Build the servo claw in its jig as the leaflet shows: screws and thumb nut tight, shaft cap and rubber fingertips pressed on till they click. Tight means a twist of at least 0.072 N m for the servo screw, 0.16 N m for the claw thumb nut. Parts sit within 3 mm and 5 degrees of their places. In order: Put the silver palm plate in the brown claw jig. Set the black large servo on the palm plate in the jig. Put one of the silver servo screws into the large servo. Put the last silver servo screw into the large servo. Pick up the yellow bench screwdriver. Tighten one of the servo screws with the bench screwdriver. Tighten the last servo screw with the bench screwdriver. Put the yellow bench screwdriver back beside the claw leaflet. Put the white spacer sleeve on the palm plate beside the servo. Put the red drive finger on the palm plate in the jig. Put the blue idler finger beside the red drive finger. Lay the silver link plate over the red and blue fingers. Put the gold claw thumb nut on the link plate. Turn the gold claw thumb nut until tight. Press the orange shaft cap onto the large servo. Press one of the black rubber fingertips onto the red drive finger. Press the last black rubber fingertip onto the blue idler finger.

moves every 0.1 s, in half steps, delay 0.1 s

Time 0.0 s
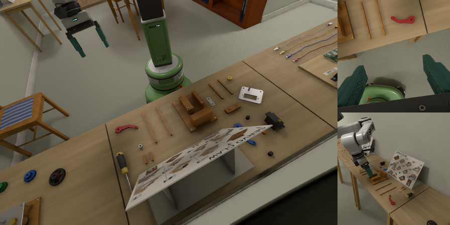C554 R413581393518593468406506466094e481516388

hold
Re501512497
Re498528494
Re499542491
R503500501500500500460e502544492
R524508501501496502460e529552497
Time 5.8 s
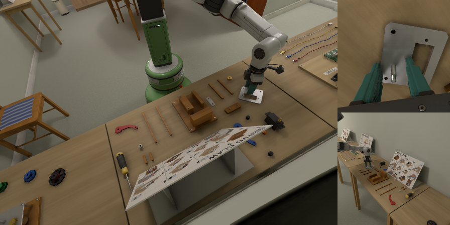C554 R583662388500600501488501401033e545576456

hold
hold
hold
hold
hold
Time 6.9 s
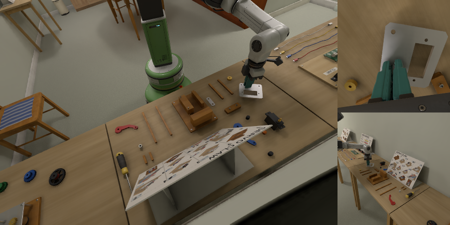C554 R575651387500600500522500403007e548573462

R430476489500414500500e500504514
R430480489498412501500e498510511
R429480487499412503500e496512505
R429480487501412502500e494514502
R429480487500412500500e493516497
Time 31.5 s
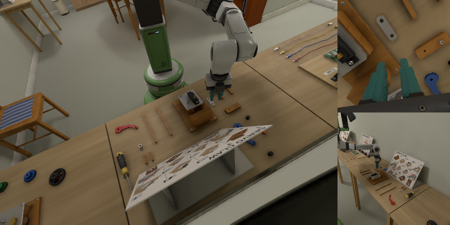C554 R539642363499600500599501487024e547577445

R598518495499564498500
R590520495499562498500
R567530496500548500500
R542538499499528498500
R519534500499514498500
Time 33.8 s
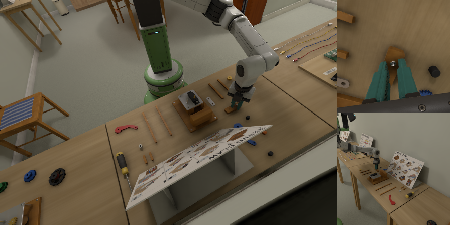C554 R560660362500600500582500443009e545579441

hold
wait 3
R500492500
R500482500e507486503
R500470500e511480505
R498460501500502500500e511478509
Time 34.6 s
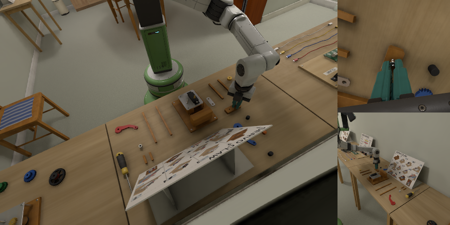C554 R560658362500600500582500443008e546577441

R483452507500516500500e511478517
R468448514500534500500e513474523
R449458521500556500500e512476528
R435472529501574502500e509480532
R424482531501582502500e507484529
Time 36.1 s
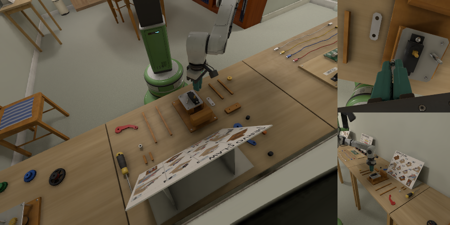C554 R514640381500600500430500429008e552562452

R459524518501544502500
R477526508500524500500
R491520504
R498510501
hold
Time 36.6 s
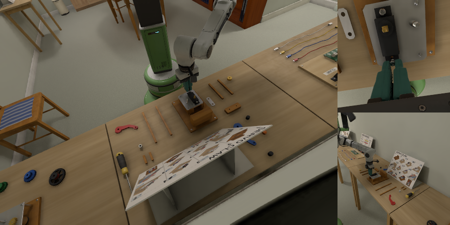C554 R504646385500600500409500458008e552563449

hold
hold
R502502499
R503506498
R502504499501500502500
hold
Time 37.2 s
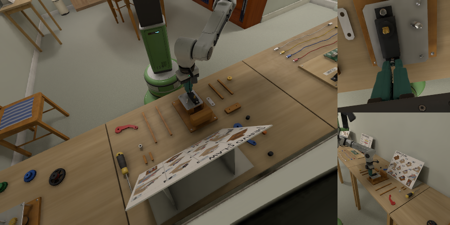C554 R505647385500600500410500457008e552563449

R500498500500500500500
hold
R500500500
hold
R501502502
R501506502499500498500
R501510502
R500510500
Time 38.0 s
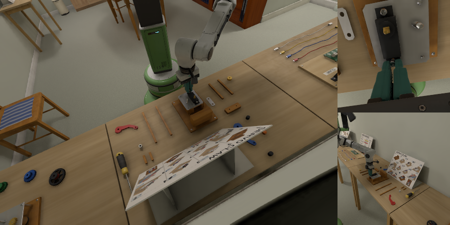C554 R505647385500600500410500457008e551564449

R500508500
hold
hold
R500502500500500500515
R500502500500500500512
hold
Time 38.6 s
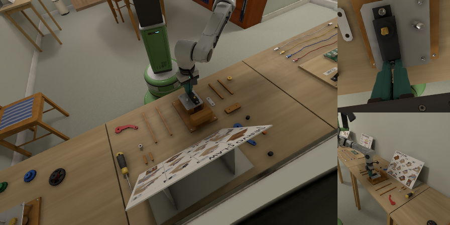C554 R505649385500600500409500458008e551565449

hold
hold
hold
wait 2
R494468494500492500500
R482442483500480500500
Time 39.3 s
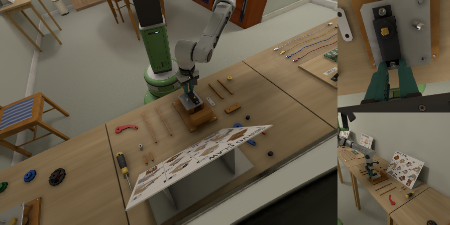C554 R504647385500600500410500456020e551564449

R458448458500454500500
R434472436500428500534
R420490423500414500500
R419500421500410500500
R419504421500410500500
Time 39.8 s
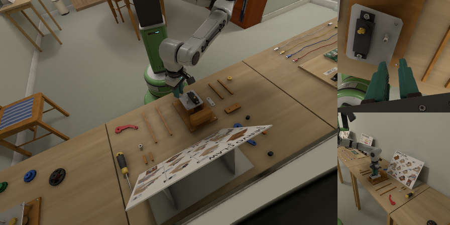C554 R488640369500600500453500412020e545574428

R419504421500410500500e442550404
R420504423500412500500e437544408
R420504423500412500500e431542414
R419504424500412500500e424540418
R420504423499410498500e420532423
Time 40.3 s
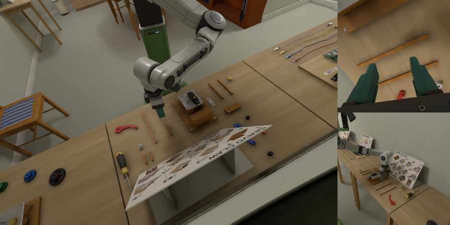C554 R467641348500600501532501405054e527586404

R419504421497410499500e417526428
R419504421497412499500e416518431
R420504423498412501500e413512433
R422502422498412501500e410506437
R421502420497410499500e407498439
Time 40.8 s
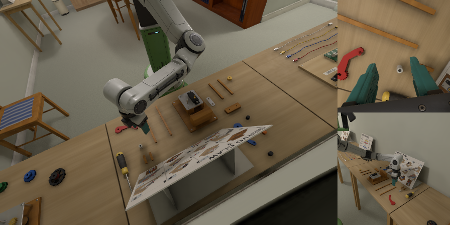C554 R445642328500600501591501459054e504590386

R419504421499410498500e404488441
R422506422498414501500
R427510426497418499500
R439520437497430499500
R454530452497448499500
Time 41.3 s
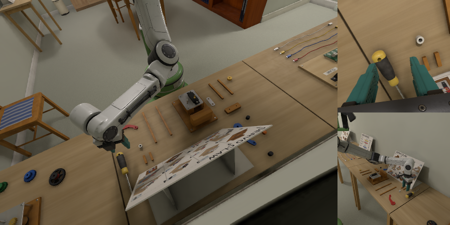C554 R425645309500600501595499532054e478586373

R477528472496472501500
R492520488496490501500
R502510496
hold
hold
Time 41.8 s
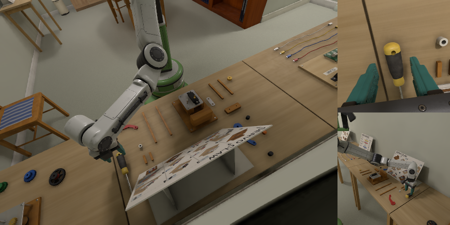C554 R422650306500600500590500544054e473586372

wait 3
R502498499
hold
hold
R500500500
hold
R500504500
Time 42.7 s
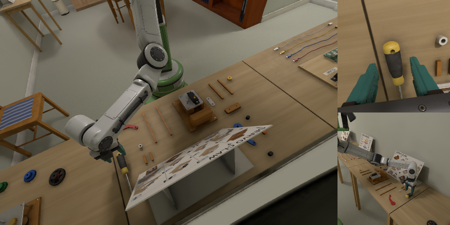C554 R423650306500600500590500544054e473586372

R498524501503500501500
R497544499
R497554499
R500550500
R500536500
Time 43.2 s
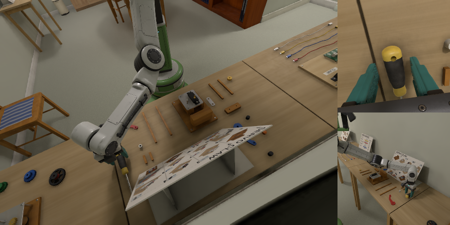C554 R422660306500600501590500544054e469588373

R500522500
hold
hold
hold
R500500500500498500497
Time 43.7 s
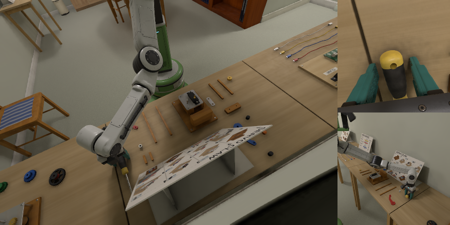C554 R422663306500600501590500544054e468589373

hold
hold
hold
hold
R500498500500500500497
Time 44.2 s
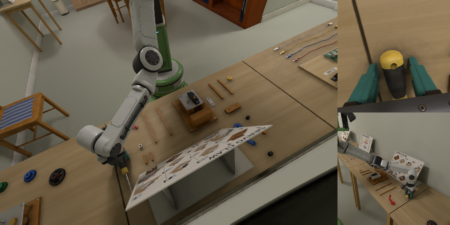C554 R422664306500600501589500545051e467589373

hold
R500498500500500500497
hold
R501500502500500500497
hold
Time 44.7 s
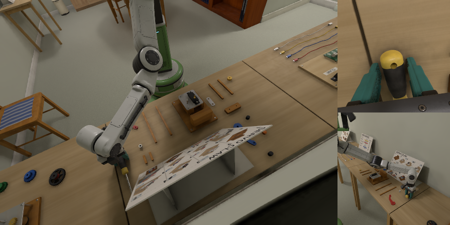C554 R422663306500600501589500545042e468589373

R500500500500500500497
hold
R498498501500500500497
hold
R500500500500500500497
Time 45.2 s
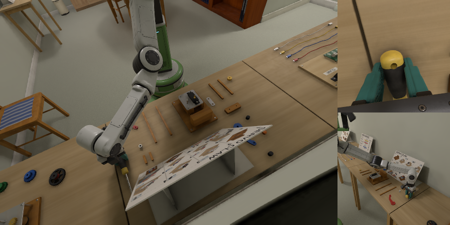C554 R422663306500600501589500545036e467589373

hold
R500500500500500500497
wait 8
R501470502e517490496
R501434502
R500404500
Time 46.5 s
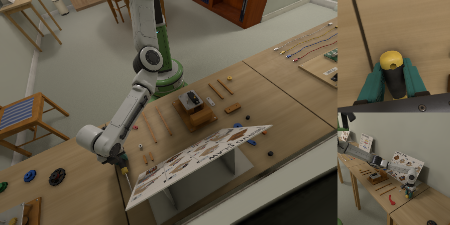C554 R422659306500600501589500545033e470587372

R501394502500498500500
R506388501498494501500
R509390503498490501500
R516392506499484503500e533464488
R525400512499474503500
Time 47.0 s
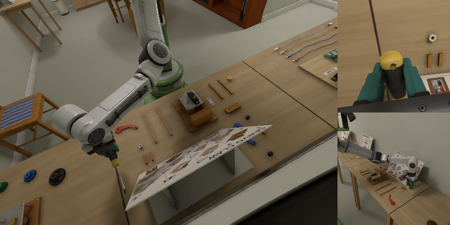C554 R424632306499600500587501550033e478580370

R546438520501450504500
R565486529501430509500
R577526533500420512500
R578544535500416512500
R578552535503416512500e546572573
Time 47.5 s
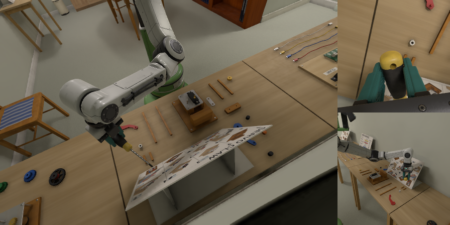C554 R439625313492600497547506588033e492591381

R578552535504416514500e538568576
R577552533507418514500e527566578
R573556534507422514500e516564578
R562564529508434512500
R551564524506450508500
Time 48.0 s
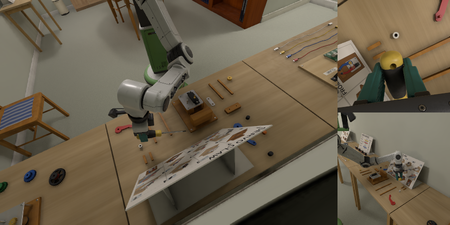C554 R459639322483598493474503597033e499608401

R545530521504472502500
R545484521502492496500
R538446518503500493500e534478497
R537430516504500492500e551460486
R538424518504500492497e563448483
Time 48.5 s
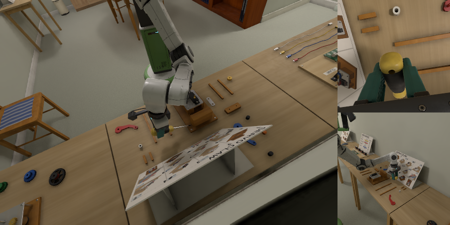C554 R470639327484598493458500591032e505608405

R542426520504502492500e566442488
R549430523504502492500e568438494
R554436524504500492500e569434500
R559444528504500492500e570434509
R563448530504500492500e569432517
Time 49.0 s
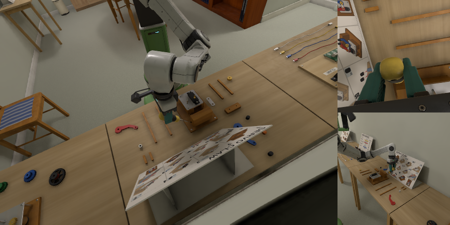C554 R483621332491600496458500591032e523592405

R566456531504502492500e566432524
R569464531504500492500e562430529
R565474529504500492500e557432532
R556480527503500493500e549434530
R539486520502500496500e534450523
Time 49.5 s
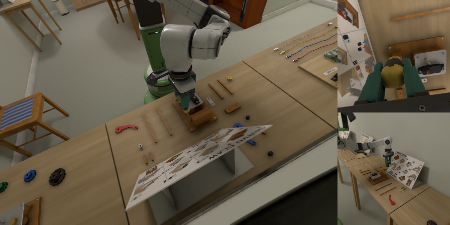C554 R500612340498600499458500591032e538574412

R525490512503500498500e519470514
R511496505e508486504
hold
hold
hold
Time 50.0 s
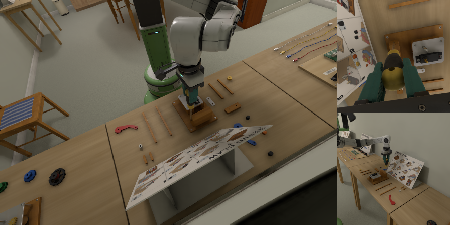C554 R504610342499600500458499591032e541570414

R500498500499500498490
R500498500499500498490
R500498500502500499490
R500498500502500499500
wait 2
R501500502
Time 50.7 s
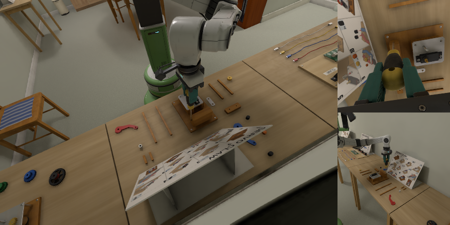C554 R504610342499600500458500591031e541570414

hold
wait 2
R498472501e511464495
R497444502e522424493
R504432517499492498500e528414510
R513440537500484500500e531422532
